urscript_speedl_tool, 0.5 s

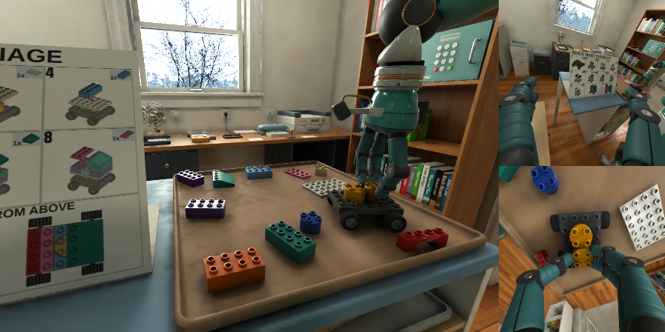R 205 137 342, -2 100 2, 9 -2 100, 22, tips 0 -21 145, 12 18 146, -12 19 146. L -543 -117 -197, 14 19 97, 97 -22 -10, 126, tips 0 75 145, 12 -74 147, -12 -74 147. Base. Head -45 17. Camera 1082, 0 29 96, 100 0 0

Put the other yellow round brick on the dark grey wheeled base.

speedl(in_tool([0.000, 0.000, 0.024, -0.03, 0.00, 0.00]), a=5) # right
rq_move(241) # right
set_thumb([0.000, 0.000, 0.000]) # right
set_index([0.000, 0.000, 0.000]) # right
set_middle([0.000, 0.000, 0.000]) # right
speedl(in_tool([0.000, 0.000, 0.000, 0.00, 0.00, 0.00]), a=5) # left
rq_move(0) # left
set_thumb([0.000, 0.000, 0.000]) # left
set_index([0.000, 0.000, 0.000]) # left
set_middle([0.000, 0.000, 0.000]) # left
set_base([0.000, 0.000, 0.000])
set_head([0.00, 0.00])
